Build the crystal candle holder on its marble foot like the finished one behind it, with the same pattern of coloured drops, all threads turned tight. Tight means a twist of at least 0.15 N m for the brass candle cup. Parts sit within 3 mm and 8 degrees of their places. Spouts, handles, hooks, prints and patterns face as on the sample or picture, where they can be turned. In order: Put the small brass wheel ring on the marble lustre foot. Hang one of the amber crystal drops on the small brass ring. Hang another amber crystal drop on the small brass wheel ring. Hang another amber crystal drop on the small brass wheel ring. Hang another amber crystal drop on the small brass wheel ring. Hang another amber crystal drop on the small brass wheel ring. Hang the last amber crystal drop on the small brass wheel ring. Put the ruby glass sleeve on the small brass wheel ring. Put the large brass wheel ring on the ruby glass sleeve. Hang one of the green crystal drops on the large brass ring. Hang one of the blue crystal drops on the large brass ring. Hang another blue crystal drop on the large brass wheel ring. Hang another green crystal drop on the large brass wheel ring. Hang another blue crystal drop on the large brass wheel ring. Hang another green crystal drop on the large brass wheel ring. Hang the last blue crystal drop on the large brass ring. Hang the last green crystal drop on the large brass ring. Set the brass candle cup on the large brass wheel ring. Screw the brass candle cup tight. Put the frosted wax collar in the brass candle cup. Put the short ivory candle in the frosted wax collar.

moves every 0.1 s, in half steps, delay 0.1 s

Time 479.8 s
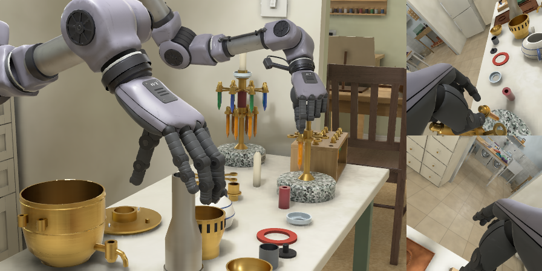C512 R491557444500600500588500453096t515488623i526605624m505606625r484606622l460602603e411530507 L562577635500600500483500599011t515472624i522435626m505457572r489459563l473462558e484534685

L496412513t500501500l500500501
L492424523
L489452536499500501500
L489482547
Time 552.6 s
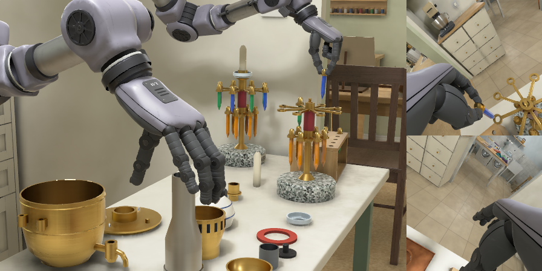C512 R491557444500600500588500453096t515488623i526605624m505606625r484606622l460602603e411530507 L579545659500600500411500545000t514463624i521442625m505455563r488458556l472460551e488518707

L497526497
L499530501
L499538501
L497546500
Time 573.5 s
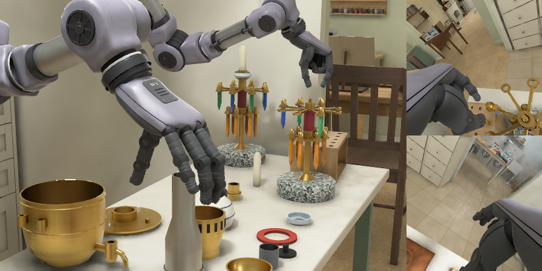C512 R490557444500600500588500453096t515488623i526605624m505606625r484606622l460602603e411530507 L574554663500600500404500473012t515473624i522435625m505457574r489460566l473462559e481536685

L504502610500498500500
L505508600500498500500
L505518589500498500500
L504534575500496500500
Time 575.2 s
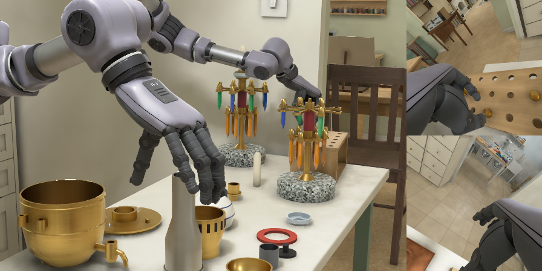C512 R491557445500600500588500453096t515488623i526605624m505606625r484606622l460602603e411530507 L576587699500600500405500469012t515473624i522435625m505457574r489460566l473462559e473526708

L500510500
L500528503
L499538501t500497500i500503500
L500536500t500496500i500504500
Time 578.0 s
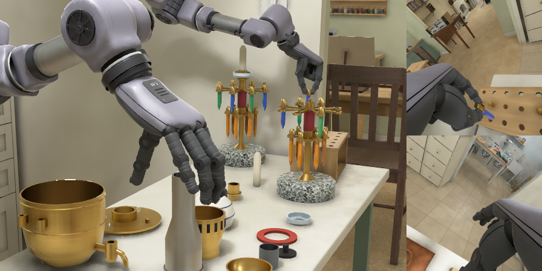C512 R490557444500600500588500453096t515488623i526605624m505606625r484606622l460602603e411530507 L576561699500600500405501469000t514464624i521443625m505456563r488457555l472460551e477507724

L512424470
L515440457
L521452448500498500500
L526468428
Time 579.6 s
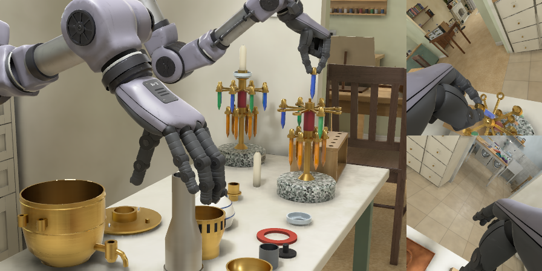C512 R490557444500600500588500453096t515488623i526605624m505606625r484606622l460602603e411530507 L566542636501600500405501468000t516465624i521444625m505455563r488457555l472459551e482541652

L456520462
L481516482
L494508495
L500500500499502501500
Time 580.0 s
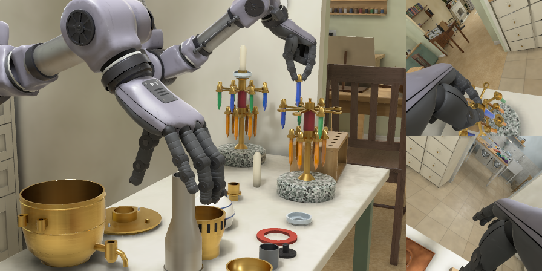C512 R490557444500600500588500453096t515488623i526605624m505606625r484606622l460602603e411530507 L558545629500600501405501468000t516465624i521444625m505455563r488457555l472459551e471543640

L500500500
hold
hold
hold
L501510499
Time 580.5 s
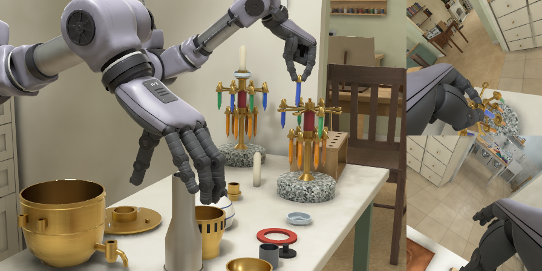C512 R491557444500600500588500453096t515488623i526605624m505606625r484606622l460602603e411530507 L558545629500600500405500469000t516465624i521444625m505455563r488457555l472459551e471543640

L503522497
L501528496
L500532497
L499538499t502486495
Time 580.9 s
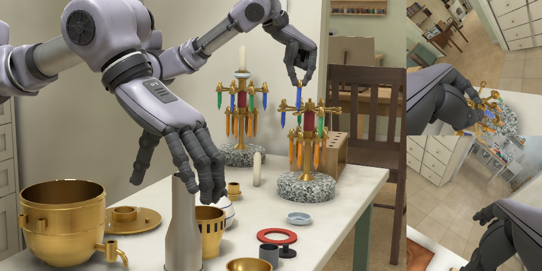C512 R490557444500600500588500453096t515488623i526605624m505606625r484606622l460602603e411530507 L558549628500600500405500469000t516465624i521444625m505455563r488457555l472459551e469544641

L499544501
L499550501
L497548500
L497538500
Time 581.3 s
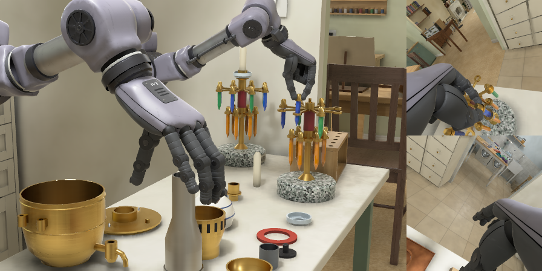C512 R490557444500600500588500453096t515488623i526605624m505606625r484606622l460602603e411530507 L558558628500600500405500469000t515464624i521444625m505455563r488457555l472459551e465546643

L499524499
L500512500
hold
hold
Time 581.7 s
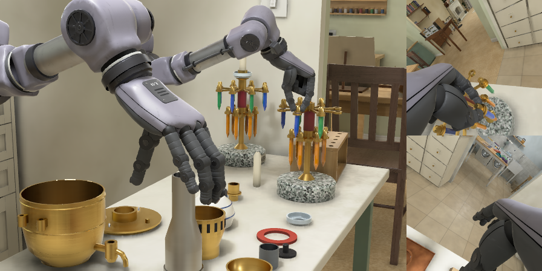C512 R491557444500600500588500453096t515488623i526605624m505606625r484606622l460602603e411530507 L558564628500600500405500469000t515464624i521444625m505455563r488457555l472459551e463546644

hold
hold
Lt503490497i499510496
Lt501497499i500503499
Lt500501500i500499500
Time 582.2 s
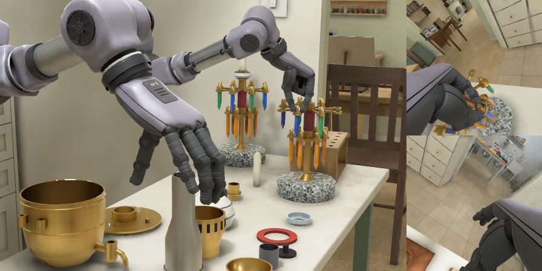C512 R491557444500600500588500453096t515488623i526605624m505606625r484606622l460602603e411530507 L558564628500600500405500469000t515464624i521443625m505455563r488457555l472459551e463546644

hold
Lt500501500
Li500499500
Lt500502500i500498500
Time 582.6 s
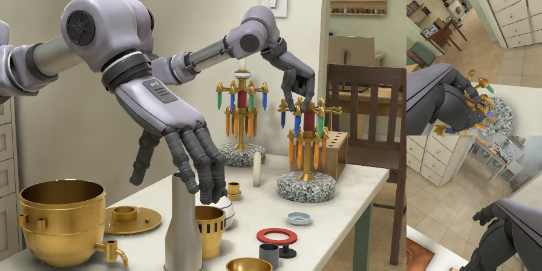C512 R491557444500600500588500453096t515488623i526605624m505606625r484606622l460602603e411530507 L558564628500600500405500469003t515466624i521442626m505455563r488457555l472459551e463546644

Lt500503500i500497500
Lt500502500m500500501r500500501
Lm500501505r500502505l500502504
L500498500t500501500i500498500m500501506r500501505l500501504
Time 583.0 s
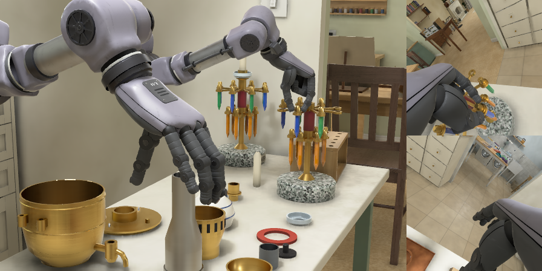C512 R491557444500600500588500453096t515488623i526605624m505606625r484606622l460602603e411530507 L558564628500600500405500469006t515469624i522439626m505456563r488457556l472460551e463546644

L501484501t500504500i500496500m500500506r500501505l500501504
L503466506m500500506r500501505l500501504
L511458524500498500500m500500505r500501505l500501504
L520458549m500500504r500501504l500501503
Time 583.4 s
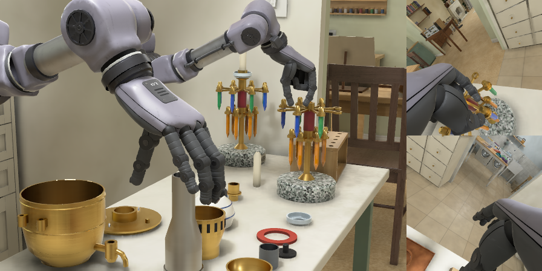C512 R491557444500600500588500453096t515488623i526605624m505606625r484606622l460602603e411530507 L558560629500600500405500468011t515472624i522435626m505456571r489459563l473461557e464546644

L530468577500498500500l500501502
L536480593500498500500
L539492602
L542496602500498500500
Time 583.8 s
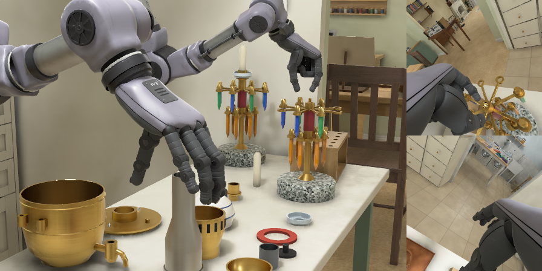C512 R491557444500600500588500453096t515488623i526605624m505606625r484606622l460602603e411530507 L565554646500600500406500467012t515473624i522435626m505456574r489460566l473463559e473544661

L541498600500496500500
L541498600
L539500602501498499500
L541500603501498499500
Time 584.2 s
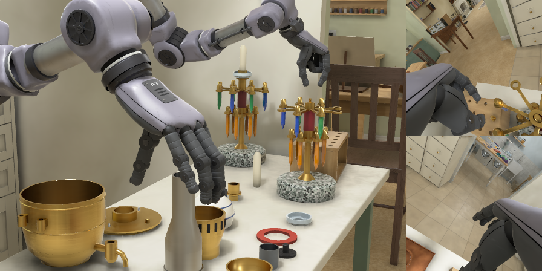C512 R490557444500600500588500453096t515488623i526605624m505606625r484606622l460602603e411530507 L574554667500600500406500465012t515473624i522435626m505456574r489460566l473463559e480535689

L539500602500496500500
L539502599
L536510588
L531520578500498497500
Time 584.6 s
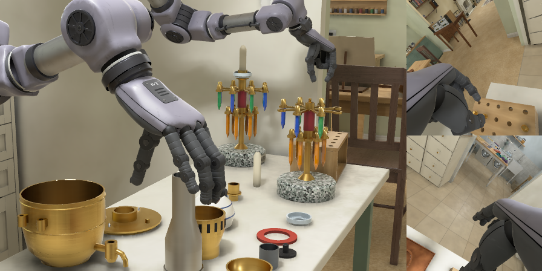C512 R491557445500600500588500453096t515488623i526605624m505606625r484606622l460602603e411530507 L583554689499600500407499463012t515473624i522435626m505456574r489460566l473463559e484519709

L525536567
L521552557500498500500
L516570542500498500500
L511586529501498499500
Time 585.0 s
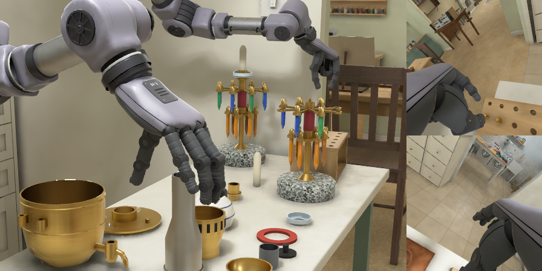C512 R490557445500600500588500453096t515488623i526605624m505606625r484606622l460602603e411530507 L588563703499600500407499462012t515473624i522435626m505456574r489460566l473463559e485515713

L506596514501498499500
L502598504501496499500
L500576497
L500554497
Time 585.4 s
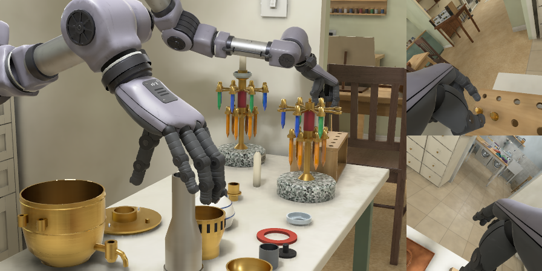C512 R491557444500600500588500453096t515488623i526605624m505606625r484606622l460602603e411530507 L589582706500600500408500460012t515473624i522435626m505456574r489460566l473463559e485524703

L501526499
L500508497
hold
hold
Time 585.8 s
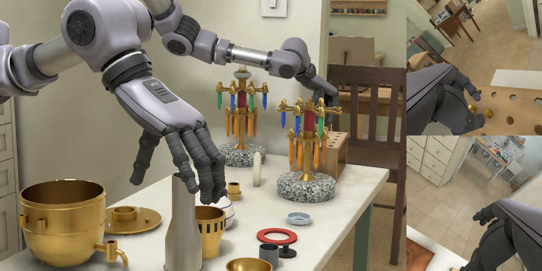C512 R491557445500600500588500453096t515488623i526605624m505606625r484606622l460602603e411530507 L589587705500600500408500460012t515473624i522435626m505456574r489460566l473463559e485527698

L499520499
L499536499t501499500i500502500
L500540497t500496500i499505500
L501530499
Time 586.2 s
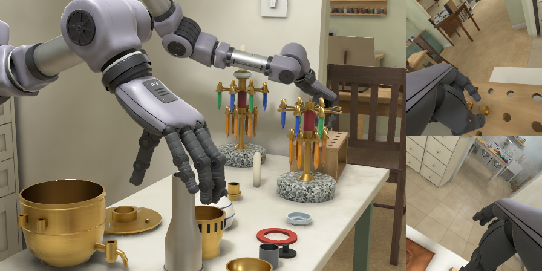C512 R490557444500600500588500453096t515488623i526605624m505606625r484606622l460602603e411530507 L589592705500600500408500460011t515472624i522436626m505456574r489460566l473463559e486528696

L500518500t500496500i500505500
Lt500497500i499505500
Lt500497500i499505500
Lt500497500i500500499
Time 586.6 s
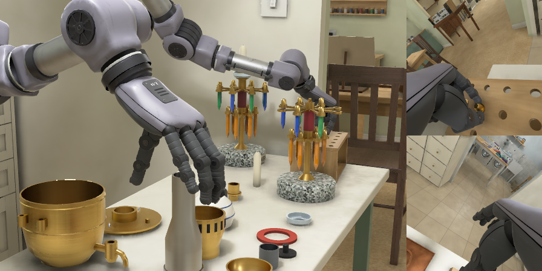C512 R491557444500600500588500453096t515488623i526605624m505606625r484606622l460602603e411530507 L589595705500600500408500460003t515468624i521442626m505456574r489460566l473463559e486529693

L500500500t500496500i500499499
Lt501498499i500505498
L500496500t501494498i499512497m500500498r500500498l500500498
L500484500t501489496i498517494m500500497r500500497
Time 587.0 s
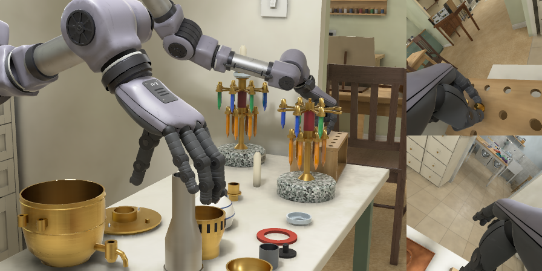C512 R491557444500600500588500453096t515488623i526605624m505606625r484606622l460602603e411530507 L589595705500600500408500460001t515466624i521443625m505456574r489460565l473463559e486529694

L500466500t502487496m500500497l500500497
L500440500i499513495m500500497r500500497
L500424500t503486496m500500497r500500497l500500498
L503418494m500500497l500500498
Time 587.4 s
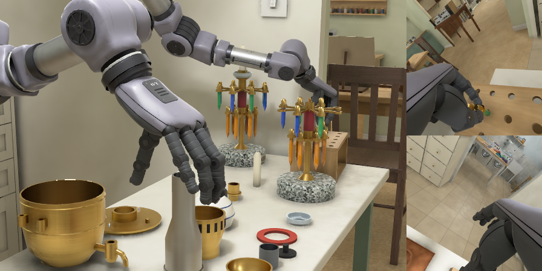C512 R490557444500600500588500453096t515488623i526605624m505606625r484606622l460602603e411530507 L589586705501600500408501460000t514466624i521445625m505456570r489460562l473463556e485527698

L506426484m500500497r500500497l500500498
L513434460
L519438436m500500497r500499497l500499498
L524444418
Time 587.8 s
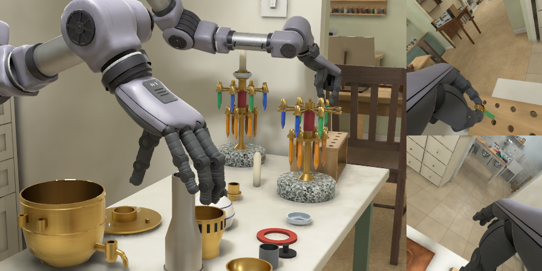C512 R490557445500600500588500453096t515488623i526605624m505606625r484606622l460602603e411530507 L591570699501600500408501460000t514465624i521445625m505456567r489460559l473463554e486523703

L524452413m500500497r500499498l500499498
L526456407
L525458406
L518460407m500499499r500498499l500499499
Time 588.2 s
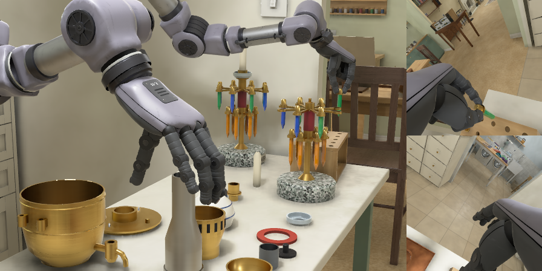C512 R491557444500600500588500453096t515488623i526605624m505606625r484606622l460602603e411530507 L596560680500600500408500460000t514465624i521445625m505456564r488458556l473461552e493527689

L508460409
L494460410
L480462416
L466468425
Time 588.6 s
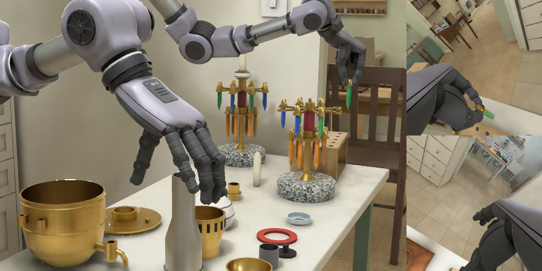C512 R491557444500600500588500453096t515488623i526605624m505606625r484606622l460602603e411530507 L596551661501600500408501460000t514465624i521445625m505455563r488457556l472461551e498529672

L458472436
L459480456
L466486472
L483494487
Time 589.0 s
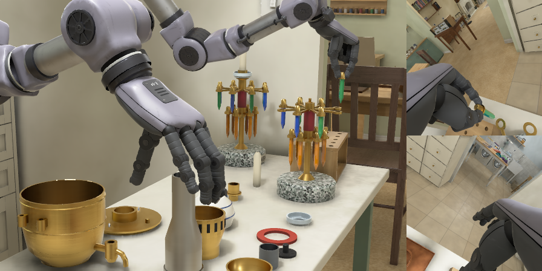C512 R490557444500600500588500453096t515488623i526605624m505606625r484606622l460602603e411530507 L588546649501600500408501460000t514465624i521445625m505455563r488457555l472461551e495533661

hold
hold
hold
L501512499
L501522499
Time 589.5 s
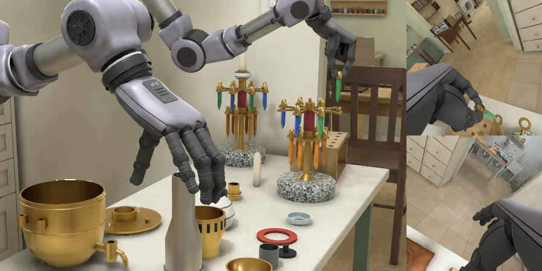C512 R491557444500600500588500453096t515488623i526605624m505606625r484606622l460602603e411530507 L586545648500600500408500460000t514465624i521445625m505455563r488457555l472461551e494534660

L500528500
L500530500
L499538499
L499546499
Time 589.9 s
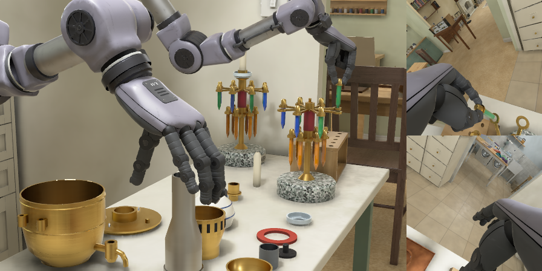C512 R491557444500600500588500453096t515488623i526605624m505606625r484606622l460602603e411530507 L587551648500600500408500460000t514465624i521445625m505455563r488457555l472461551e492535660

L499550499
L499548499
L499536499
L500522500
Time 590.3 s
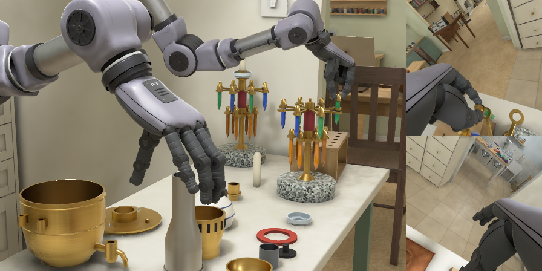C512 R490557444500600500588500453096t515488623i526605624m505606625r484606622l460602603e411530507 L586561647500600500408500460000t514465624i521445625m505455563r488457555l472461551e489537660

L500510500t504487496l500499500
L500504500
hold
hold
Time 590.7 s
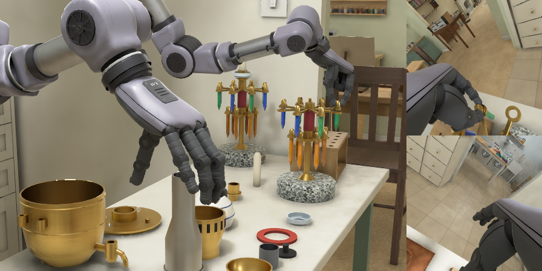C512 R490557444500600500588500453096t515488623i526605624m505606625r484606622l460602603e411530507 L586564647500600500408500460001t514465624i521445625m505455563r488457555l472460551e488538660

Lt503490497i499510496
Lt501497499i500503499
Lt500501500i500499500
hold
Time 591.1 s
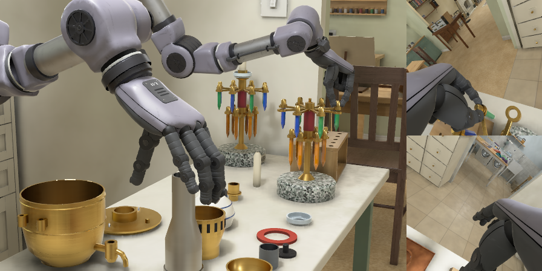C512 R491557444500600500588500453096t515488623i526605624m505606625r484606622l460602603e411530507 L586564647500600500408500460002t515466624i521444626m505455563r488457555l472460551e488538660

Lt500501500i500499500
hold
Lt500503500i500497500
hold
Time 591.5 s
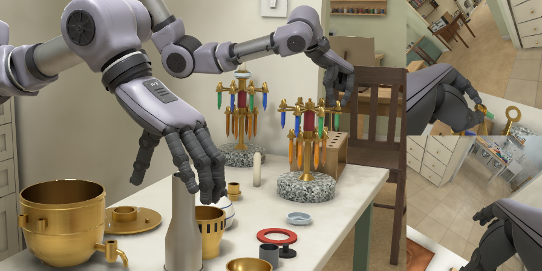C512 R491557444500600500588500453096t515488623i526605624m505606625r484606622l460602603e411530507 L586564647500600500408500460004t514468624i521442626m505455563r488457555l472460551e488538660

Li500497500m500500501r500501501l500501501
Lt501500500i500497500m500501505r500502505l500501504
L500498500m500500506r500501505l500501504
L500484500t500503500i500495500m500500506r500501505l500501505
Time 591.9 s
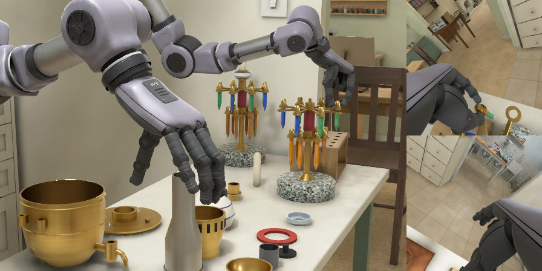C512 R491557444500600500588500453096t515488623i526605624m505606625r484606622l460602603e411530507 L586564647500600500408500460008t515470624i522439626m505455564r488458557l472461553e488538660

L502470504500498500500t500503500m500500506r500501505l500501504
L506468520500496500500m500501505r500501505l500501504
L513478539500494500500m500501504r500501504l500501502
L521500563500490500500
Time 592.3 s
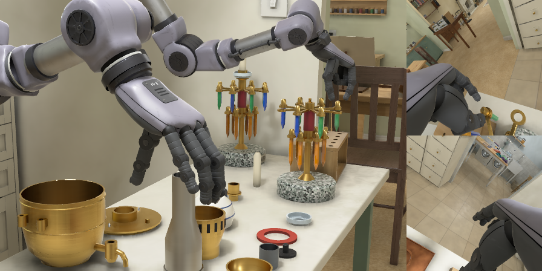C512 R491557444500600500588500453096t515488623i526605624m505606625r484606622l460602603e411530507 L587559649500600500409500459012t515472624i522435626m505456572r489459564l473462558e489537661

L526520581500488500500
L525536591500488500500
L522544594500486500500
L519546594500486500500
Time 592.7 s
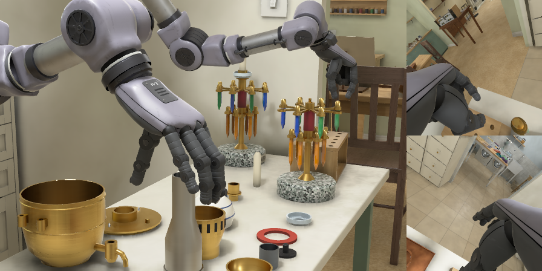C512 R491557444500600500588500453096t515488623i526605624m505606625r484606622l460602603e411530507 L592562665500600500412500452012t515473624i522434626m505457574r489460566l473462559e492533672

L513546591500486500500
L506548596500486500500
L501546593501486499500
L497546595501486499500
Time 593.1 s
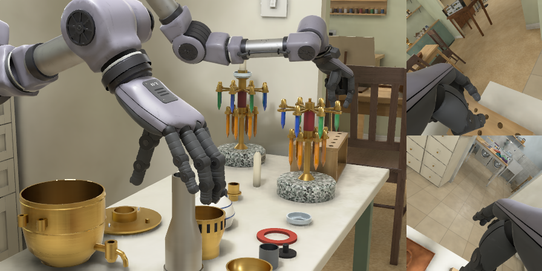C512 R491557444500600500588500453096t515488623i526605624m505606625r484606622l460602603e411530507 L595572685499600500418499443012t515473624i522434626m505457574r489460566l473462559e493530682

L492546594501486499500
L489542591501488499500
L489540582500488500500
L491532565500490500500
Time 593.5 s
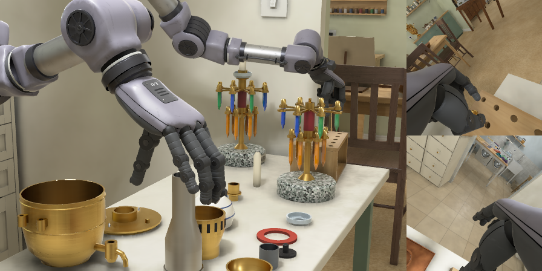C512 R491557444500600500588500453096t515488623i526605624m505606625r484606622l460602603e411530507 L594582705500600500424500435012t515473624i522434626m505457574r489460566l473462559e493527689

L494520541501494499500
L497510521
L499504507500498500500
hold
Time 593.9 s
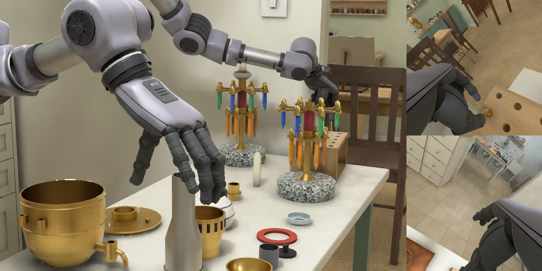C512 R490557444500600500588500453096t515488623i526605624m505606625r484606622l460602603e411530507 L593587715500600500427500431012t515473624i522434626m505457574r489460566l473462559e493525691

hold
hold
hold
L501518499
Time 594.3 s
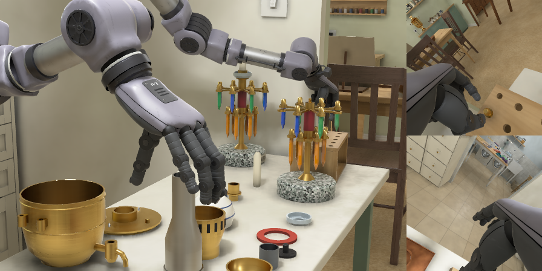C512 R491557444500600500588500453096t515488623i526605624m505606625r484606622l460602603e411530507 L593587715500600500428500431012t515473624i522434626m505457574r489460566l473462559e494525691

L501536499t500499500i500502500
L500540497t500495500i499505500
L500530500i499505500
L499518501t500496500i499506500
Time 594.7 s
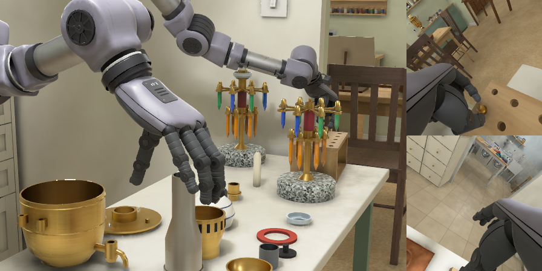C512 R491557444500600500588500453096t515488623i526605624m505606625r484606622l460602603e411530507 L593594715500600500428500431008t515470624i522437626m505457574r489460566l473462559e496526687

Lt500496500i499506500
L500500500t500496500i499506500
Lt500496500
Lt501497499i500505498
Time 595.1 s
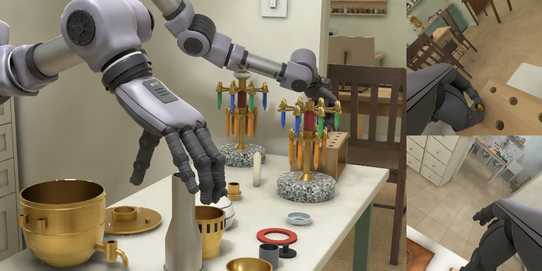C512 R491557444500600500588500453096t515488623i526605624m505606625r484606622l460602603e411530507 L593595715500600500428500431002t515467625i521442627m505457574r489460566l473462559e496526686

Lt501492497i499510496m500500497r500500498l500500498
L500498500t502486495i499515493r500500497
L500482500m500500497l500500497
L500462500t503486495i499514494m500500497r500500497
